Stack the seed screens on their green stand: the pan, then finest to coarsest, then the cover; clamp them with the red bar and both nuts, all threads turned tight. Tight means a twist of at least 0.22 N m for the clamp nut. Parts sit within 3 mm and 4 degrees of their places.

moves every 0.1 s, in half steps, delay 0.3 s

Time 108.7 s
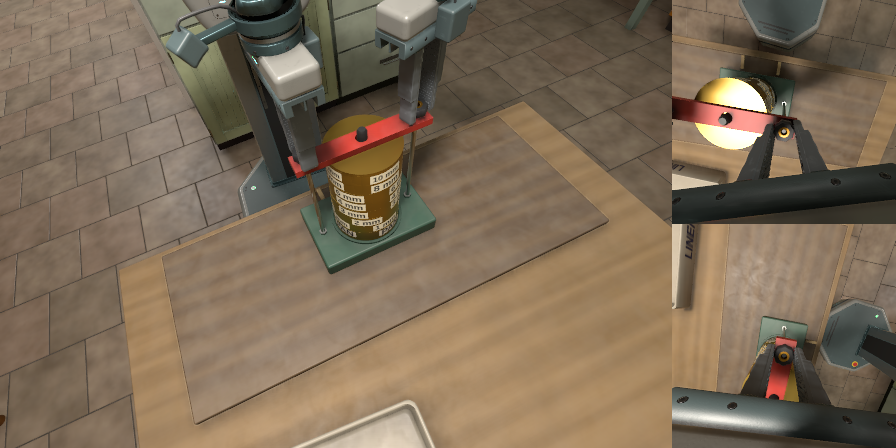C558 R478597338500600500460500592031e397506349 L521598356500600500577500563031e583544413

R498498503499454502510 L496496502501454498510
R498498503499408502509 L496496502501410498509
R498498503499376502500 L496496502500378500500
R497498501500368500500 L497498501500370500500e497482501
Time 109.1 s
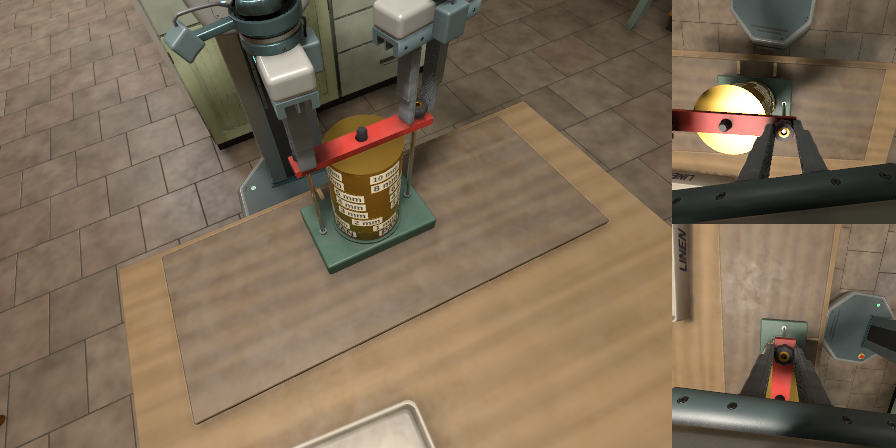C558 R478597338500600500466500594031e397505349 L521598356500600500581500558031e583544413

R497500501502368501500 L499500502500368500500
R497500501500368500500 L499498502500368500500
R497498501500370500500 L498498503500368500500
R499498502500368500500e498538484 L498498503500368500500
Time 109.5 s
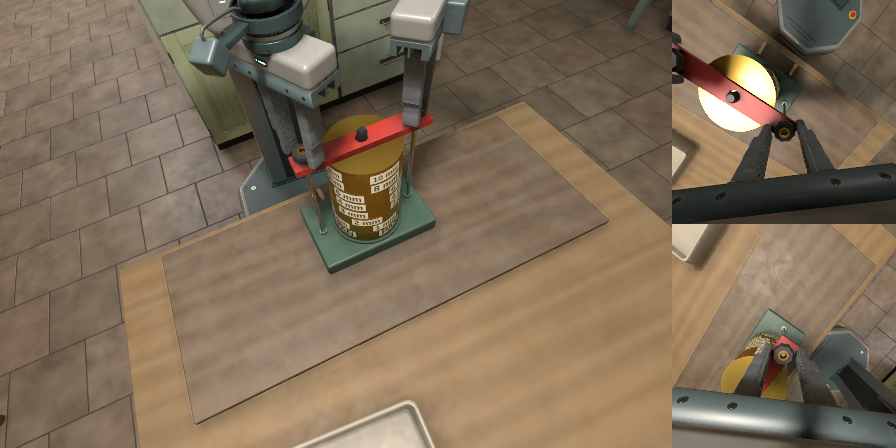C558 R478597338500600500417500555040e396511346 L521597356500600500531500595040e583542413

R499498502500368500500 L497498501500368500500e496480502
R499498502500368500500 L499498502498368499500
R499498502500368500500 L499498502498368499500
R497498501499368502500 L498498503500368500500
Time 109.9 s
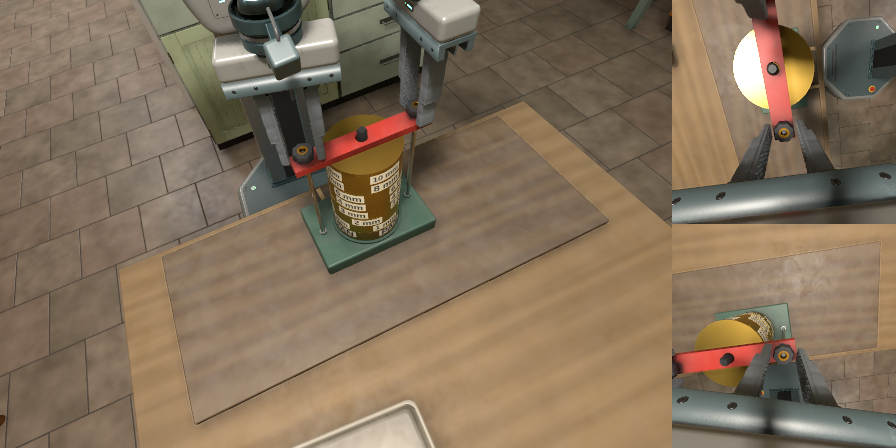C558 R478597338500600500403500477040e394518342 L520597356500600500452500588040e582539413

R499500502500370500500e502530489 L499498502500368500500
R499498502502370501500 L499498502500368500500
R498498503502368501500 L497496501498368499500e494478501
R496498502500368500500 L496496502498368499500
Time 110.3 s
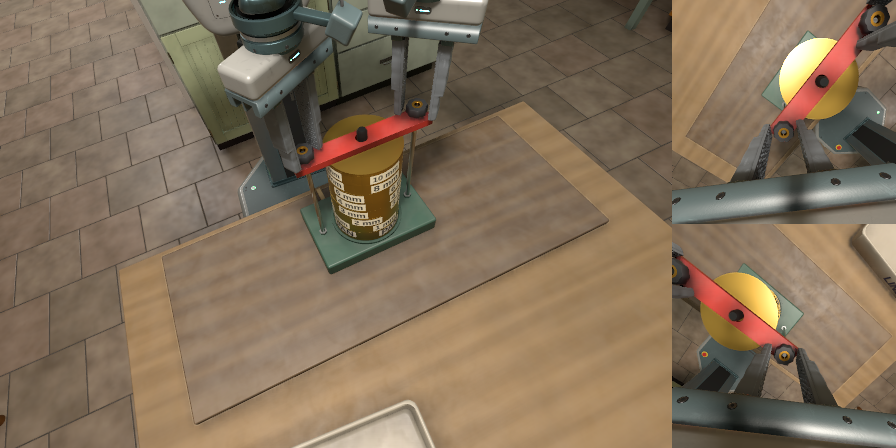C558 R478597338500600500450499413040e394524340 L521597356500600500403500525040e582535414

R496500502500368500500 L496498502500368500500
R497500501500368500500 L498498503500368500500e493476503
R499498502500368500500 L499498502500368500500
R499498502500368500500e506522494 L499498502500368500500
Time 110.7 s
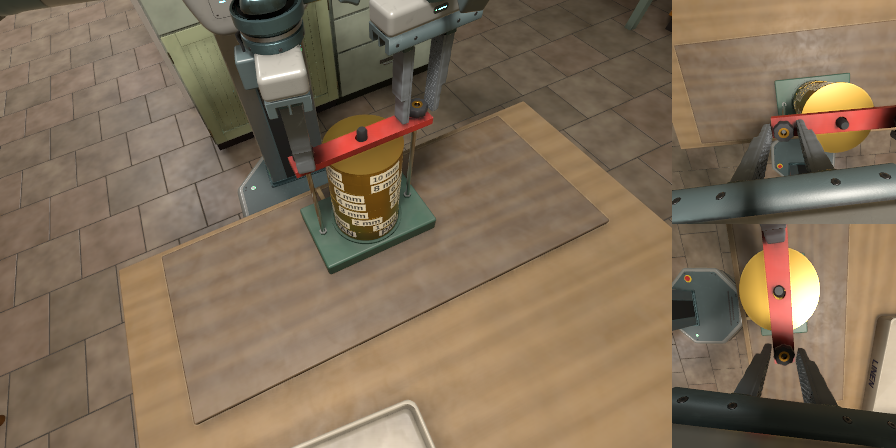C558 R479597338500600500529500404040e394529339 L521597356500600500415500447040e582532415

R498498503499368502500 L499498502500368500500
R499498502499376502500 L499498502500376500500
R499498502500414500500 L499498502500414500500
R499498502502456501500
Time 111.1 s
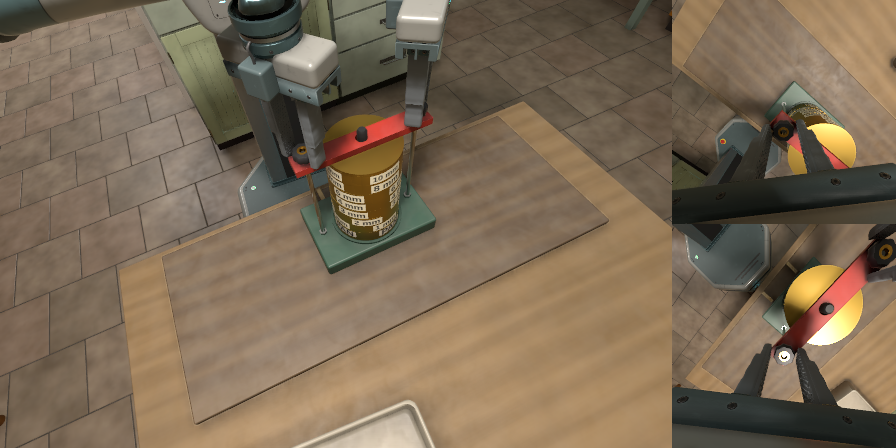C558 R478597338500600500589500455040e393533337 L521597356500600500481500402040e581527416

hold
hold
hold
hold
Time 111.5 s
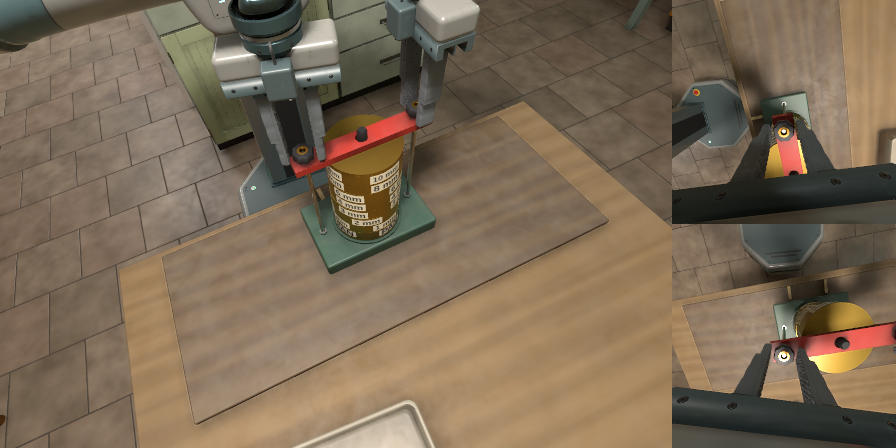C558 R478597338500600500599500511040e394536337 L521597356500600500538500407040e580524417

hold
hold
R496498502
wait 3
R499498502498504499495 L499498502498502499495
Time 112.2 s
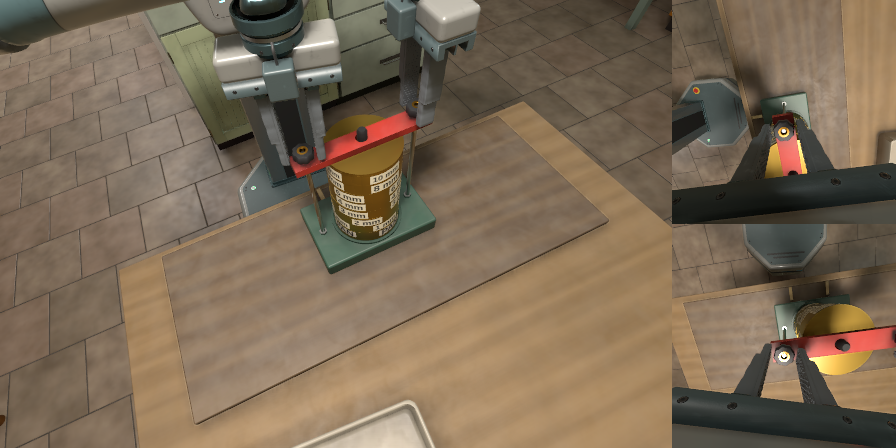C558 R478597338499600500599501512040e394536337 L521597356500600500538500408040e580524417

R499498502498516499500 L499498502498514499500
R499498502500552500495 L499498502500550500495
R499498502500592500495e507484504 L499498502501590498500
R499498502500618500495 L497498501500618500495
R497498501498628499495 L497498501500628500500e501522491
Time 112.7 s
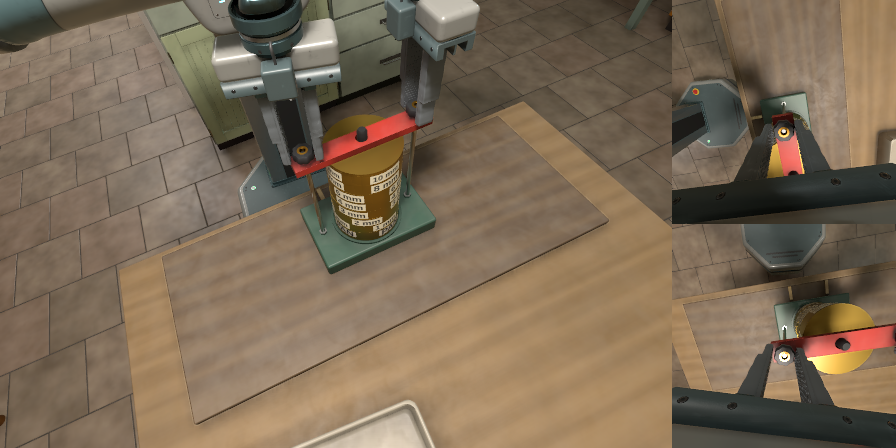C558 R478597338500600500600500509035e394536337 L521597356500600500536500407035e580524417

R497498501498630499500 L497498501500630500495
R497498501498632499495 L497498501500632500500
R496498502498632499500e503476507 L497498501500632500500
R496498502498630499500 L497498501500632500500
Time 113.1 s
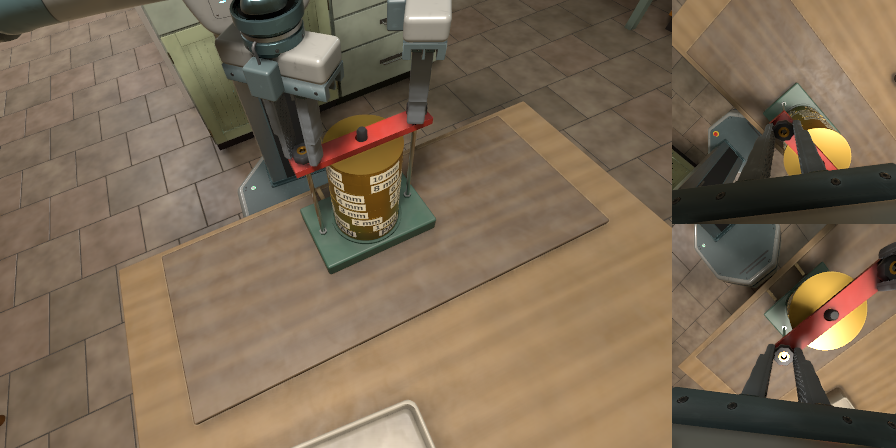C558 R479597338499600500586501448030e394533338 L521597356500600500474500404029e581528416

R496498502498630499500 L497498501500630500500
R496498502497630501500 L497498501500630500500e500520493
R496498502497632501500 L497498501500630500500
R496498502497632501500e507468512 L497498501500632500500
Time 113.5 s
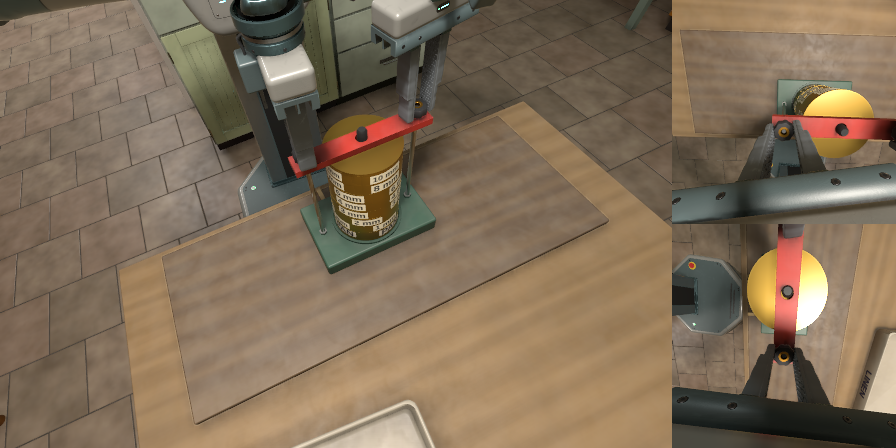C558 R479597338499600501522501402029e394528339 L521597357500600500412500453029e582532415

R496498502497630501500 L496498499500632500500
R496498502497630501500 L496498499500632500500
R498498503497630501500 L496498499500630500500
R498498503499632502500e513464516 L496498499500630500500e498518492
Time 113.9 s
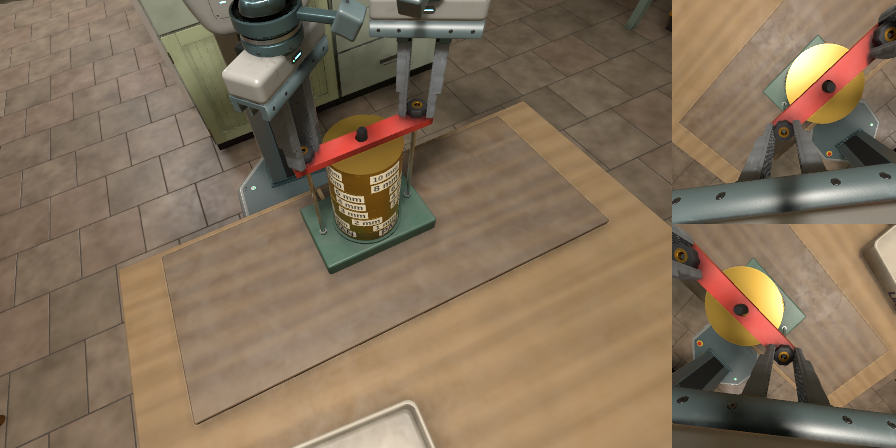C558 R479597338500600501444501417029e394524340 L521597357500600500405500531029e582535414

R498498503499632502500 L496498499500630500500
R498498503499630502500 L496498499500632500500
R498498503499630502500 L496498499500632500500
R498498503499630502500 L496498499501632498500e497518491
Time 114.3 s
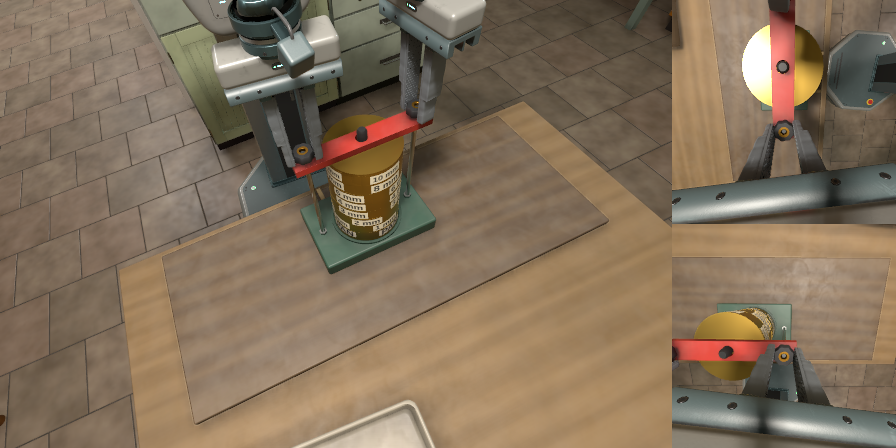C558 R479597338500600500401500483029e394518342 L521597356500600500457500590029e583539414

R498498503499632502500 L496498499501632498500
R498498503500624500500 L494498501501624498500
R498498503500586500500 L496498502501586498500
hold
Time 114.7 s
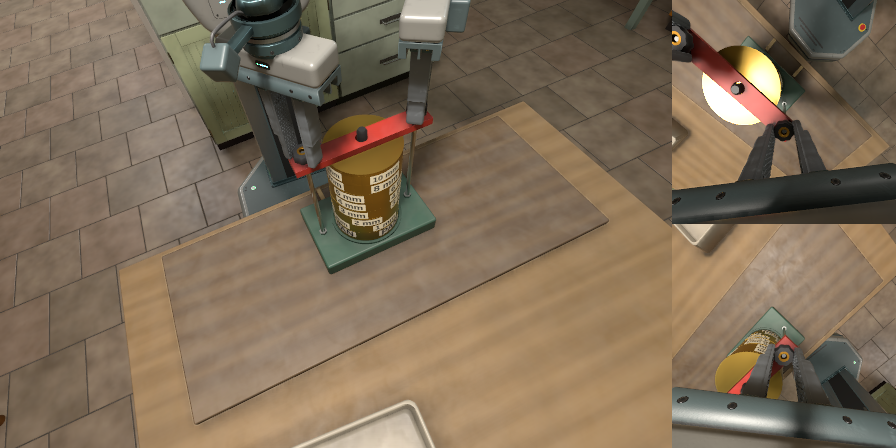C558 R478598338500600500420500559029e395511346 L521598356500600500535500594029e583543413

hold
R498498503500502500500
hold
hold
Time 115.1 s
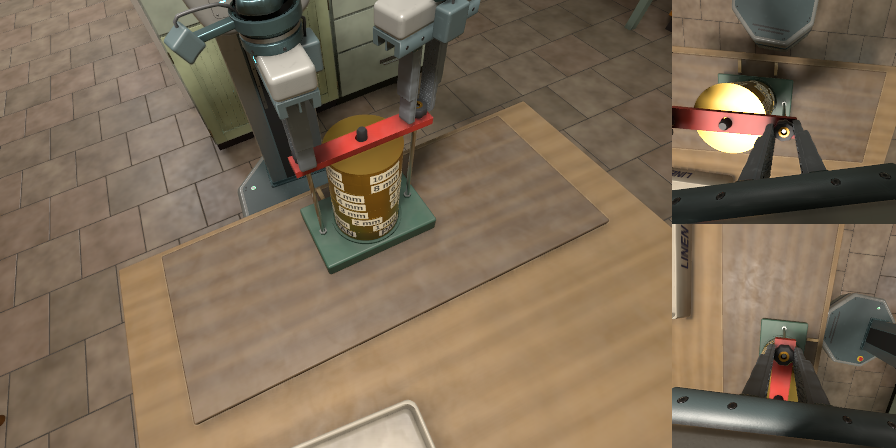C558 R478598338500600500465500594029e397506348 L521598356500600500580500559029e583545412

R498498503500456500511 L496498502501456498511e497490498
R498498503500410500500 L496498502500410500500
R498498503501378503500 L497498501500378500500
R499500502501370503500e497540479 L497498501500370500500
R500500500500368500500 L499498502500368500500
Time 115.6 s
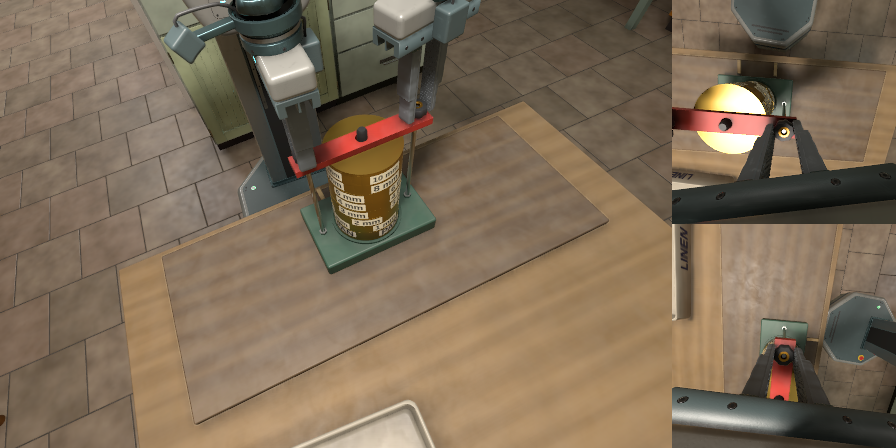C558 R478598338500600500460500592035e397507348 L521598356500600500577500564040e583544412

R500498500500368500500 L499498502500368500500e496482499
R497498501500368500500 L499498502500368500500
R496498502500368500500 L499498502500368500500
R496500502500368500500 L499498502498368499500
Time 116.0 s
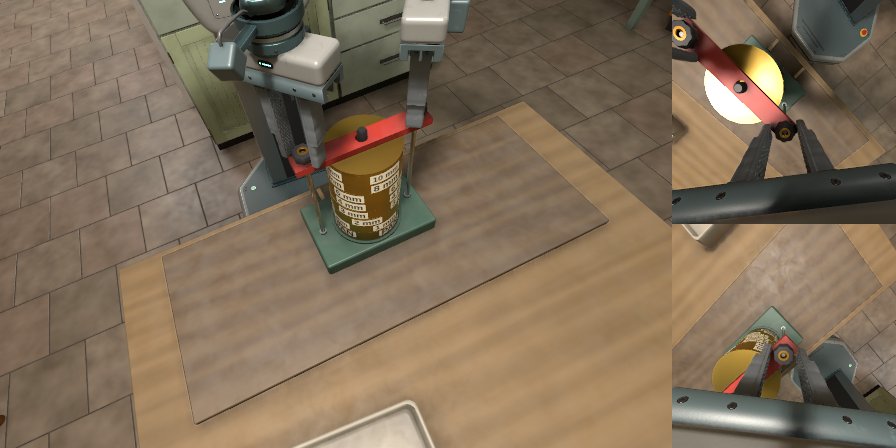C558 R479598338499600500407499538040e396513345 L520598356500600500511500599040e583542413

R499498502502368501500 L499498502498368499500e496480502
R499498502502370501500e502532489 L496498502500370500500
R499498502500370500500 L496498502500370500500
R497498501500368500500 L498496503500368500500
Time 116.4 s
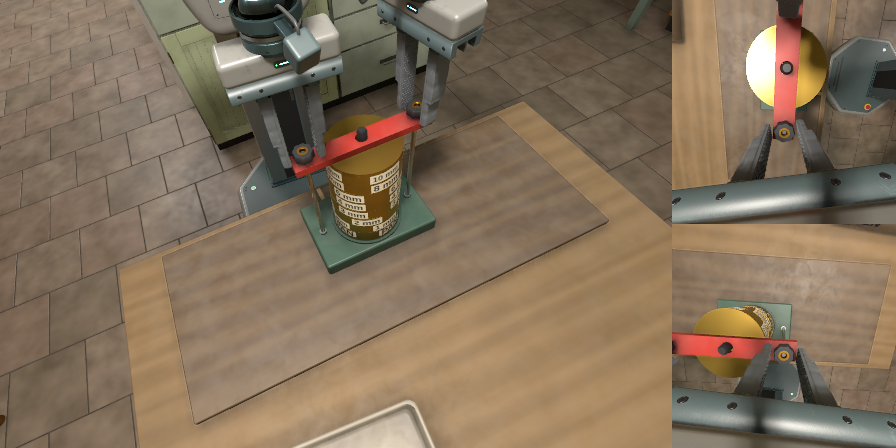C558 R478597338500600500409499458040e394520342 L521598356500600500435500576040e582539414

R499498502500368500500 L499498502500368500500
R498500503502368501500 L499498502498368499500e496480502
R499498502500368500500 L499498502500368500500
R498498503500368500500e500524493 L498498503500368500500
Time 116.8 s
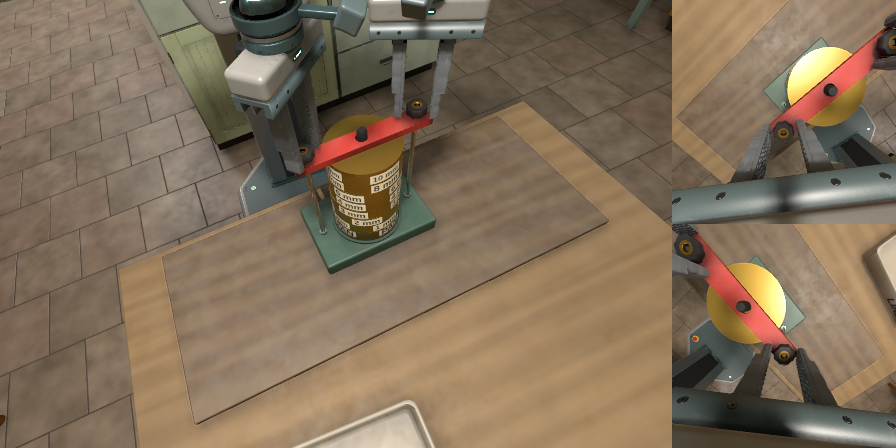C558 R478597338500600500468500405040e394525340 L520598356500600500400500505040e582535414

R499498502500370500500 L497498501500368500500
R496500502499370502500 L499498502498368499500e492474502
R499500502501368503500 L499498502498368499500
R499498502502368501500 L499496502500370500500
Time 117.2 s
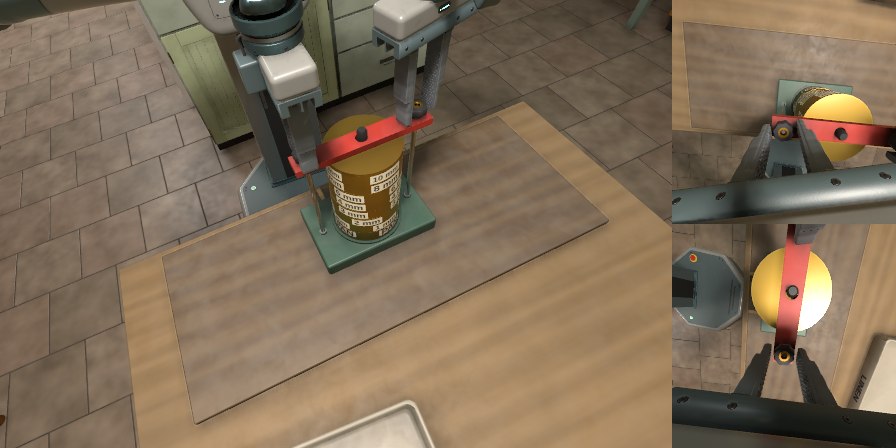C558 R479597338500600500547500412040e393530338 L521598356500600500428500431040e582531415

R499498502502376501500 L496498502500376500500
R497498501500414500500 L499498502500414500500
R496498502500456500500 L497498501500456500500
hold
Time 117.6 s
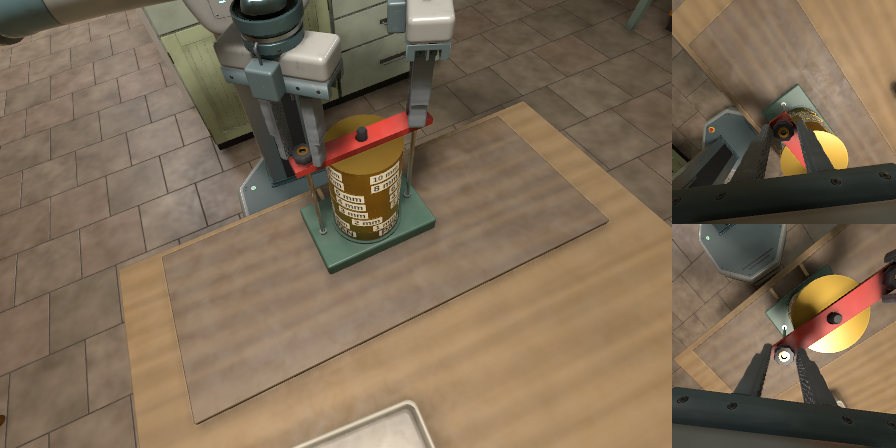C558 R478598338499600500596501473040e394535337 L521598356500600500501500400040e581526416

hold
hold
R499498502500504500495 L498498503500504500495
R502498501500516500500 L499498504500516500500
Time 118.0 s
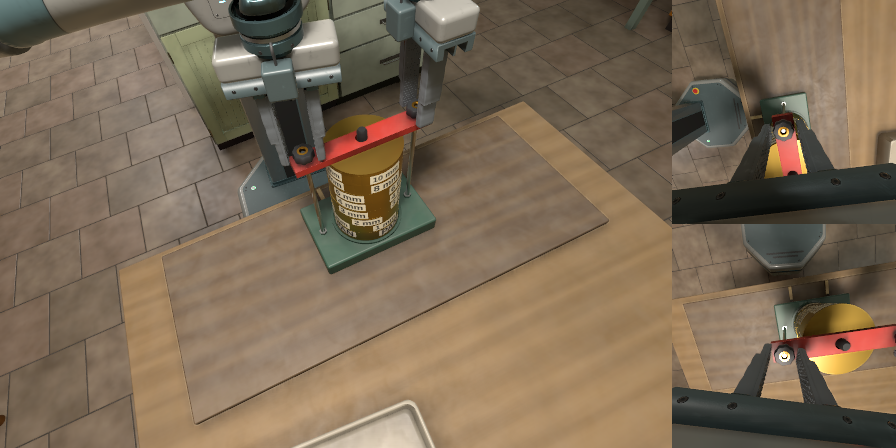C558 R478597338499600500599501512040e394537337 L520598356500600500538500408040e580525416

R502498501498552499495e501488503 L499498504500552500495
R499498502498592499500 L499498502500592500500
R499500502498618499495 L499498502500618500495e503522492
R499500502498628499500 L499498502500628500500
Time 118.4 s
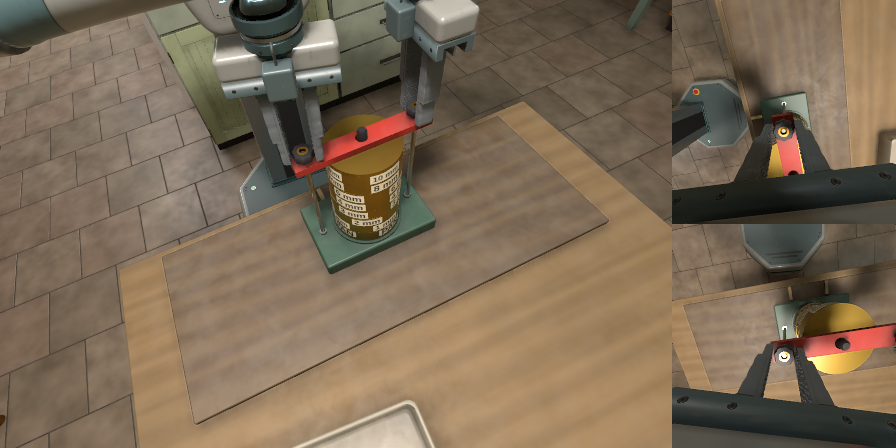C558 R478597338499600500600501509035e394537337 L520598356500600500535500406035e580525417

R499498502498630499495 L499498502500630500495
R499498502498630499500e503476507 L500498500500630500500
R499498502498630499500 L500498500500630500500
R499498502498630499500 L500498500500630500500e500518493
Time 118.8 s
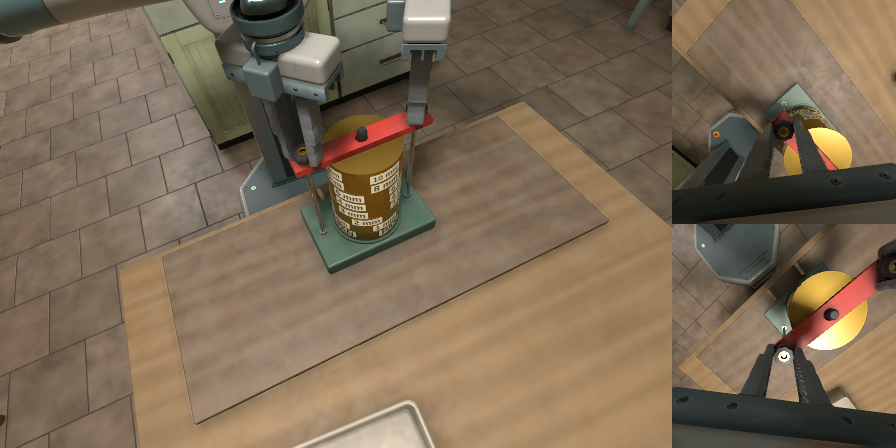C558 R479597338499600500585501448031e394533337 L520598356500600500473500404031e581528416

R499498502498632499500 L500498500500630500500
R499498502498632499500 L498498499500630500500
R498498503497630501500e503472509 L498498499500632500500
R498500503497630501500 L498498499500632500500
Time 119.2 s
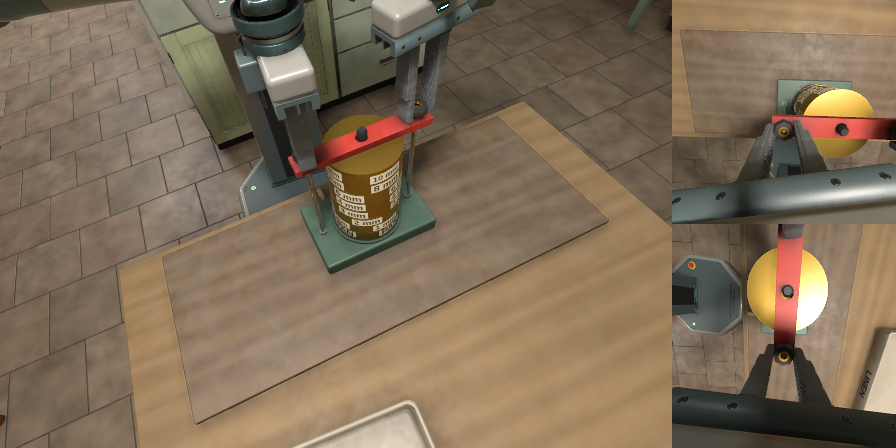C558 R479598338499600500522501402031e394529339 L521598357500600500412500453031e582532415

R498500503497630501500 L497498501500630500500
R498500503497630501500 L497498501500630500500
R498498503497630501500e510466514 L497498501500630500500e497516491
R498498503497630501500 L496498499500632500500
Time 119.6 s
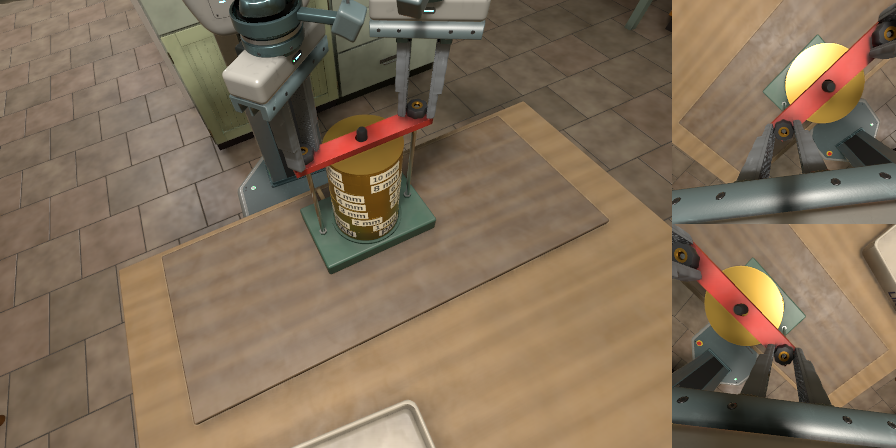C558 R479598338500600501444500417031e394524340 L521598357500600500405500531031e582536415

R498498503497632501500 L496498499500632500500
R498498503497632501500 L496498499500632500500
R498498503499632502500 L497498501500630500500
R499500504499630502500e520462520 L496498502500630500500e495514492
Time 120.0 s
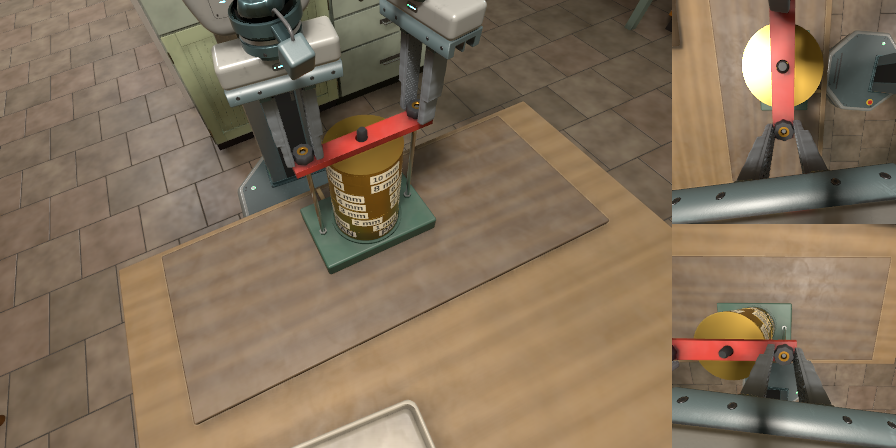C558 R479598338500600501402500483031e394518342 L521598357500600500456500590031e583539414

R499500504499630502500 L496498502500632500500
R501500503499624502500 L496498502500624500500
R501498503499586502500 L496498502500586500500
R499498502499544502500 L496498502500544500500
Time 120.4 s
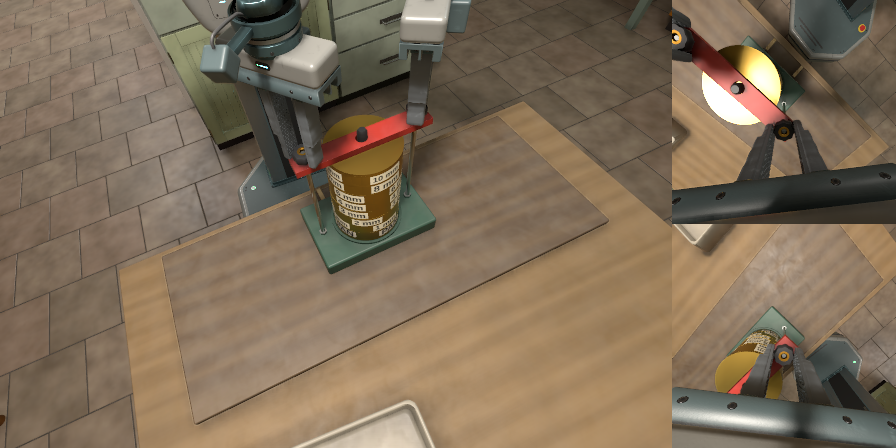C558 R478598338500600500420500559031e395512345 L521598356500600500535500594031e583543413

hold
hold
hold
R501498503500458500510 L496498502500458500510
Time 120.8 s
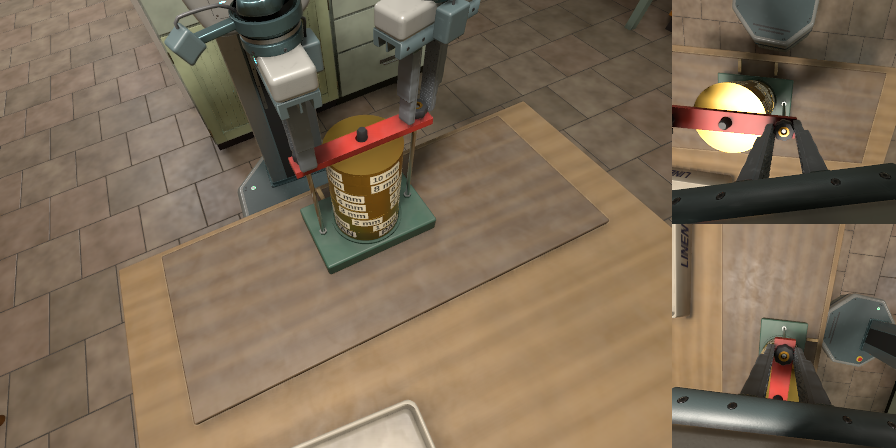C558 R478598338500600500464500593031e397507348 L521598356500600500580500560031e583545412

R501498503500416500509 L496498502500416500509
R499500502499386502500 L498498503501386498500e499484502
R497500501499380502500 L499498502500380500500
R496498502500380500500 L497498501500380500500
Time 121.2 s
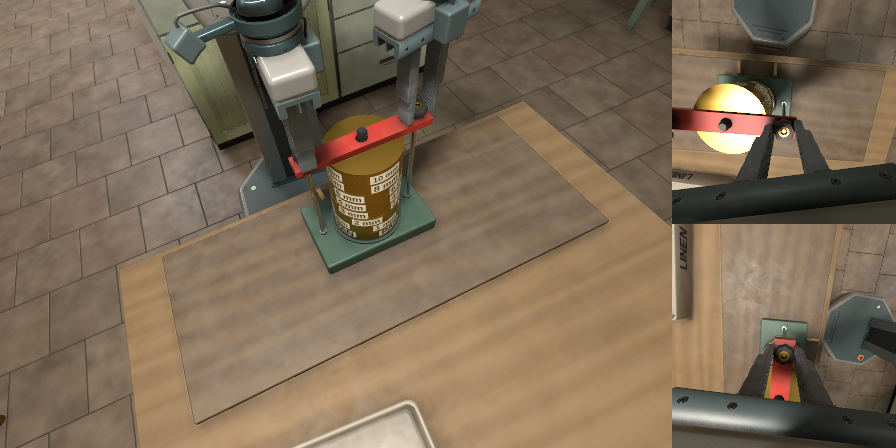C558 R479598338500600500460500592041e397507348 L521598356500600500577500563041e583545412

R496498502502380501500 L498498503500380500500
R497498501500378500500 L498498503500378500500e497484501
R499500502500378500500 L499498502498378499500
R499500502500378500500 L499498502498378499500
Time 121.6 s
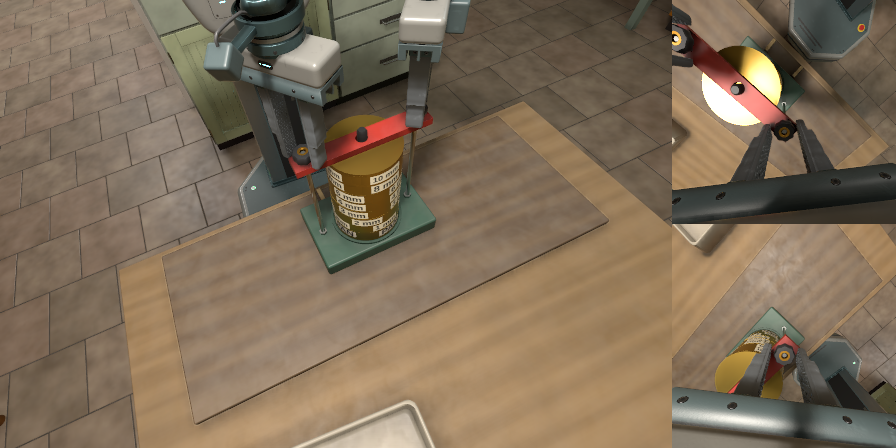C558 R479598338500600500410500543040e395514345 L521598356500600500517500599040e583542413

R498498503500378500500e502530489 L497498501500378500500
R499498502500378500500 L499498502500378500500
R497498501500378500500 L499498502500378500500e496480502
R499498502500380500500 L498498503498378499500
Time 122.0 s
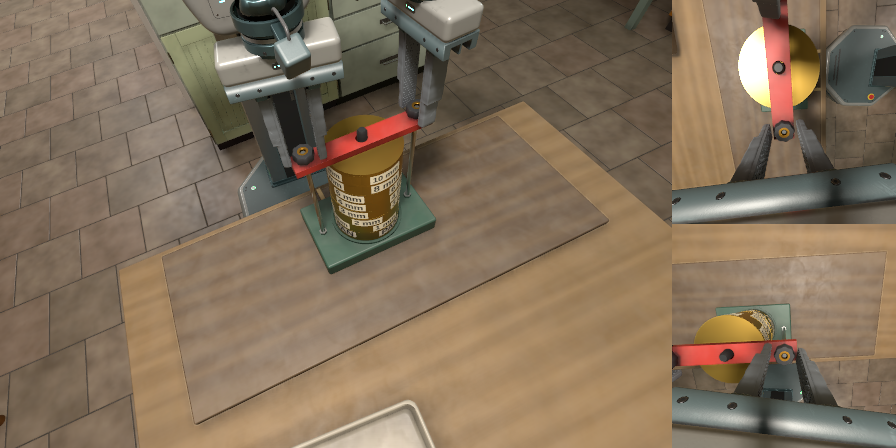C558 R479598338500600500405500470040e394520342 L521598356500600500445500583040e583539414

R497498501500380500500 L496498502498378499500
R498498503500378500500 L496498502500378500500
R498500503499378502500 L497496501500380500500
R499500502499378502500e504524493 L499498502500378500500
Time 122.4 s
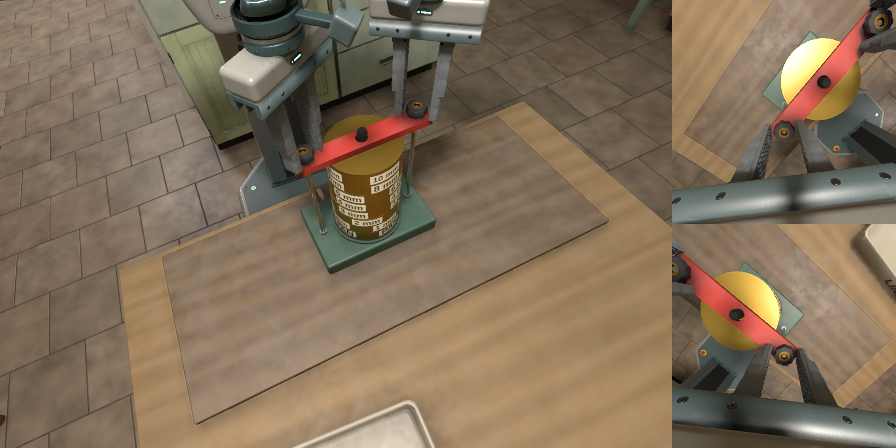C558 R479598338500600500451500413040e394525340 L521598356500600500403500523040e582535414

R499498502501386503500 L499498502500386500500
R499498502502420501500 L499498502500420500500e496484502
L499498502498460499500
R496500502500488500500
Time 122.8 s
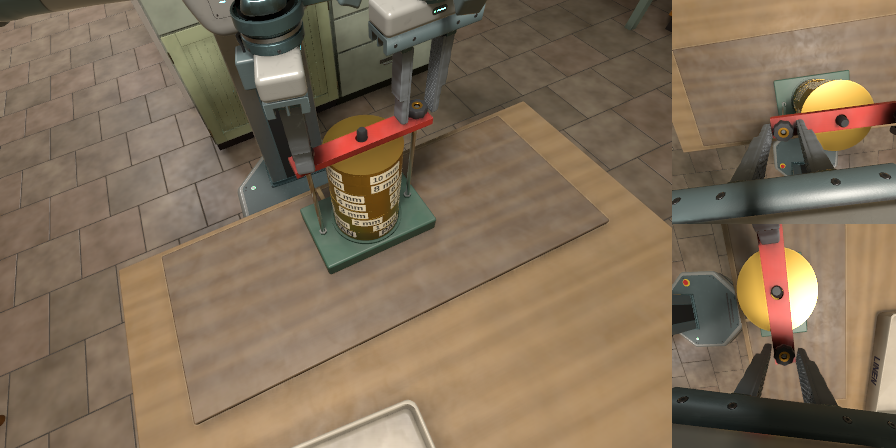C558 R479598338500600499524499403040e394530338 L521598356500600500413500450040e582533415

hold
L499498502500500500500
R499498502500502500495 L499498502500502500495
R499498502500504500500 L499498502500504500500
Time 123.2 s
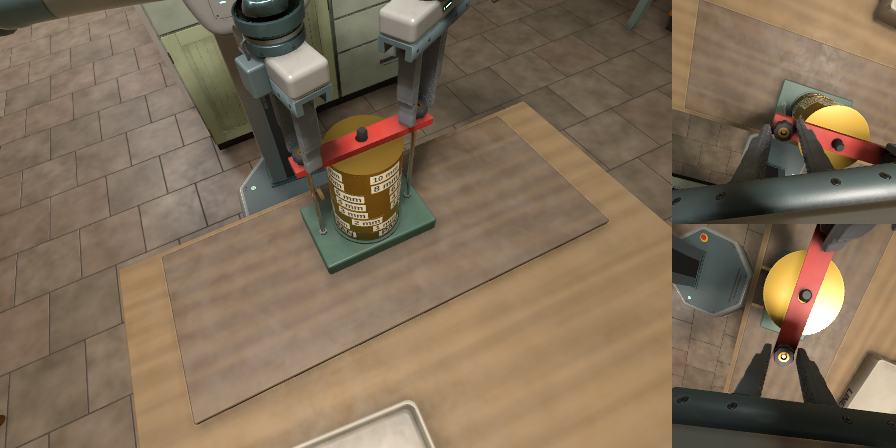C558 R479598338499600500556500417040e394531338 L521598356500600500436500423040e581530416

R499498502500514500495 L499498502500514500495
R499498502500546500500 L497498501500546500500
R499498502498582499495 L497498501500582500495
R499496502498608499500e501478506 L497498501500606500500
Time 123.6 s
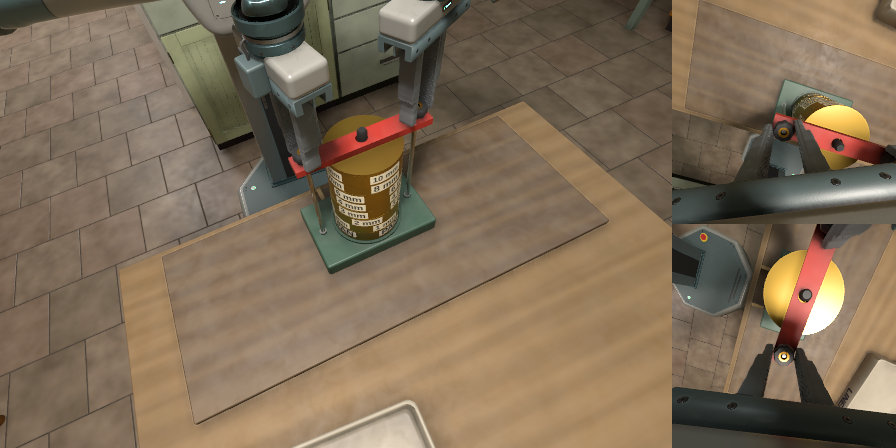C558 R479598338499600500556500417035e394531338 L521598356500600500435500424035e581530416

R499496502498616499495 L497498501500616500495
R498496503498618499500 L497496501500618500500
R498496503498618499500 L497496501500620500500
R498496503498618499500e503472509 L497496501500620500500
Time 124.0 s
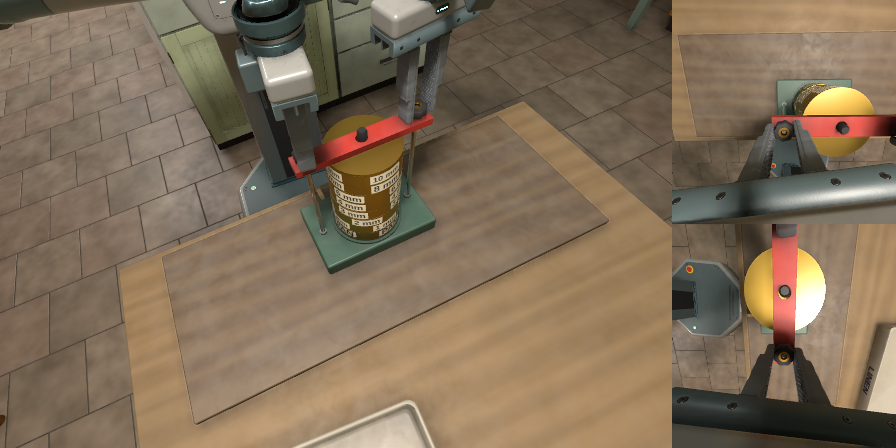C558 R479598338499600500518500402030e394529339 L521598356500600500411500455030e582533415

R498496503498618499500 L497496501500620500500
R498496503498620499500 L497496501500620500500e499514494
R498496503497620501500 L497496501500620500500
R498496503497622501500 L497496501500620500500
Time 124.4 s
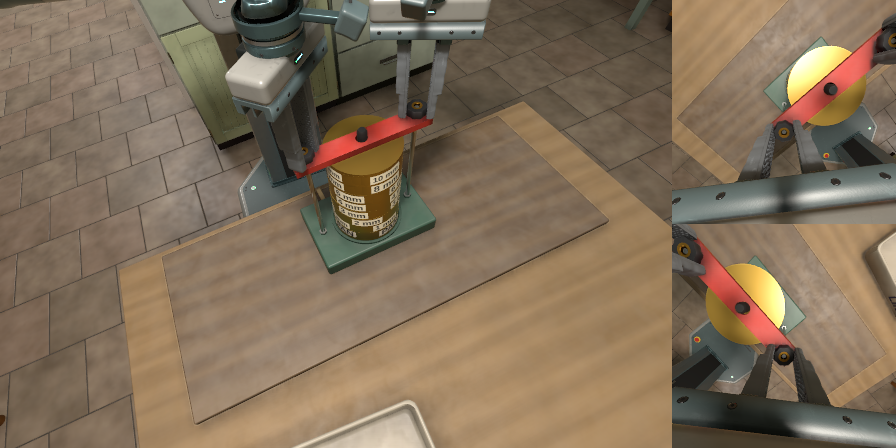C558 R479598338499600501449500414030e394525340 L521598356500600500403500526030e582536414

R499496502497624501500 L497496501500620500500
R499496502497624501500 L497496501500620500500
R499496502497616501500e512466515 L497496501500612500500e497514493
R499496502497582501500 L499496502500582500500
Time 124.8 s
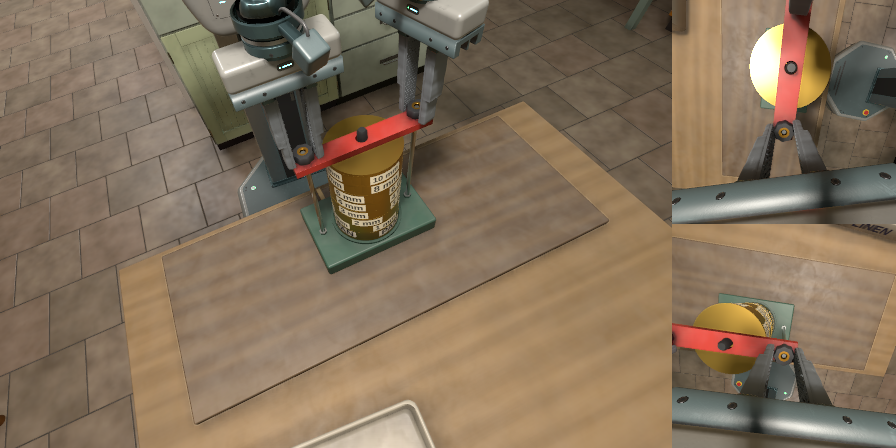C558 R478598338499600501405500468031e394520342 L521598356500600500445500583030e583539414

L500496500500546500495
hold
L500496500501508498505
R499496502500506500500
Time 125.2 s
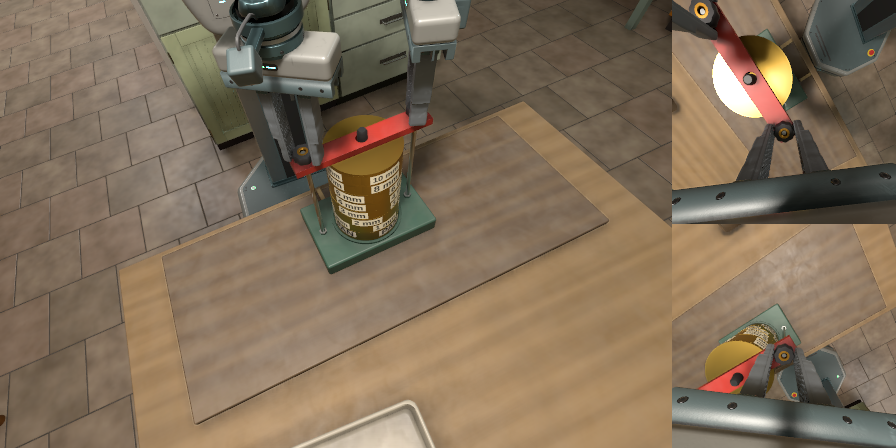C558 R479598338500600500405500532032e395515344 L520598356500600500504500600032e583541413

L500496500498504499505
hold
hold
hold
hold
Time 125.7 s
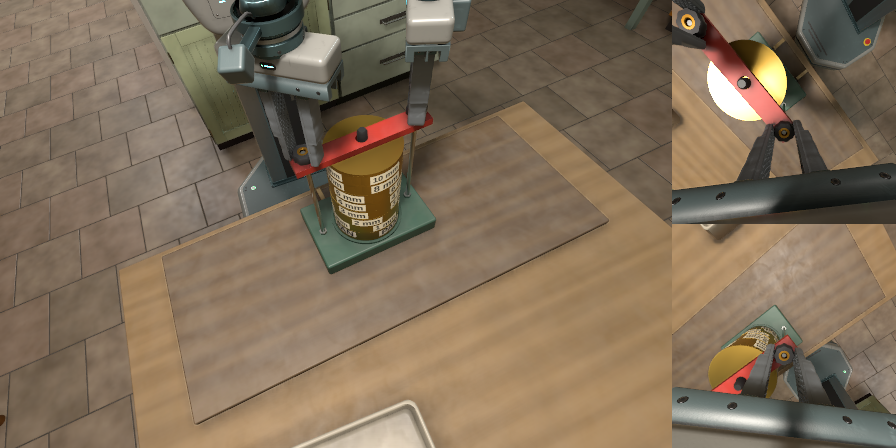C558 R479598338500600500407500538031e395514344 L521598356500600500511500599031e583542413

R499496502500548500500 L500496500498546499500
R499496502500584500500 L500496500500582500500
R499496502500580500500 L500496500500578500500
L497496501500544500505
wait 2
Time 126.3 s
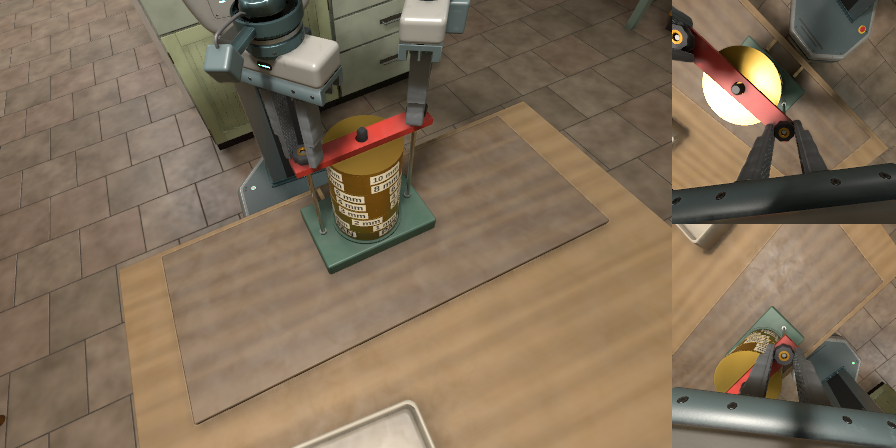C558 R479598338500600500418500557030e396513345 L521598356500600500532500595030e583543413

hold
hold
hold
R497496501500506500518 L497496501500506500518
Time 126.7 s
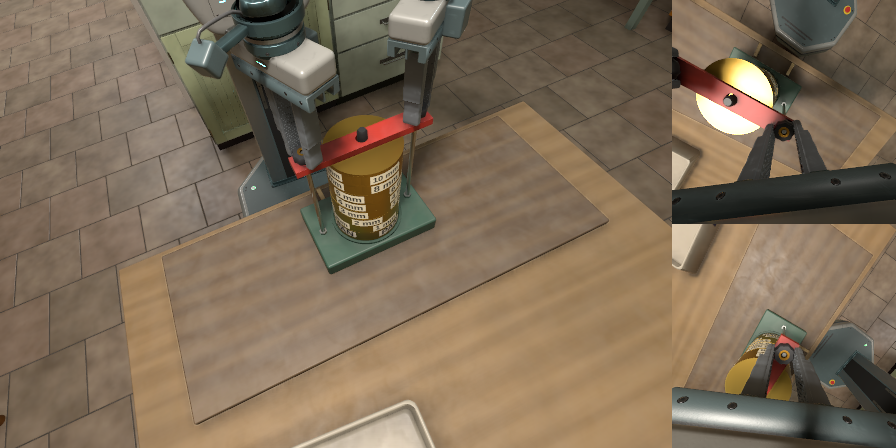C558 R479598338500600500428500570030e396511346 L521598356500600500547500588030e583543413

hold
hold
hold
hold
hold
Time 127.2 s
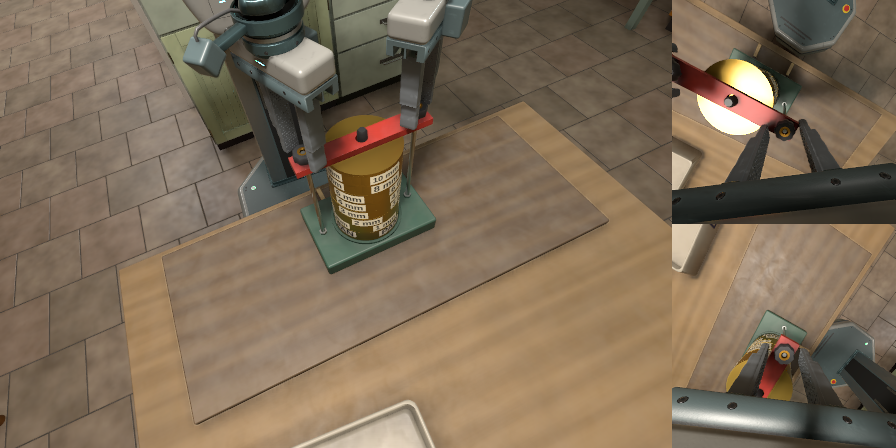C558 R479597338500600500430500571048e396511346 L521597356500600500549500587048e583543412

R499480502 L498480503
R494462501497500498500 L502462504497502498500
R473448494490500493500 L521446511488500497500
R446448488483500486500 L544442524477500495500
R419456488475500479500 L569450538470500495500e561484593
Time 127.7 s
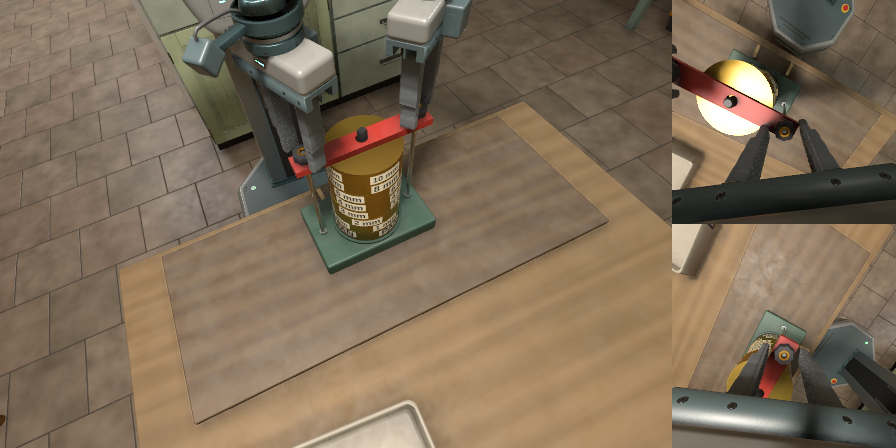C558 R479597338499600500430499572048e396511346 L521597356500600500549500587048e583543412

R404466490473500475500 L581462548466500494500e572494616
R403476494475500476500 L584474550467500495500e571510622
R413482494479500481500 L575484546470500495500
R431488496483500486500e403504525 L560492537476500496500
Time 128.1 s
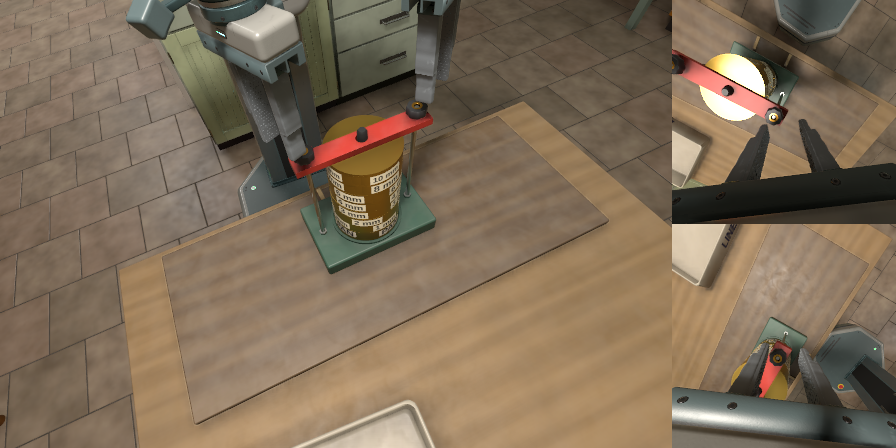C558 R471589336507599491431511571048e383505349 L528588359502599489550509586048e588539421

R450490496488500490500e429504521 L545496527483500496500
R471494498 L525498516
hold
hold
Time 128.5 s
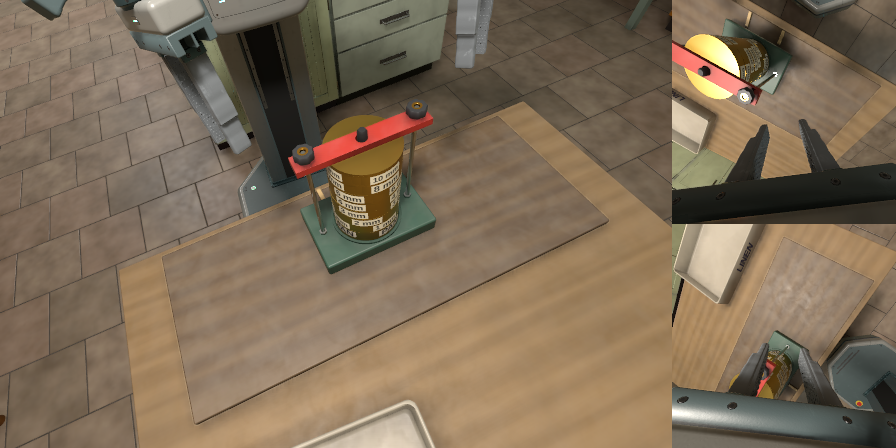C558 R456585335519595477433530568048e359504354 L541585368505595470550524583048e600541442

hold
hold
R498498503
hold
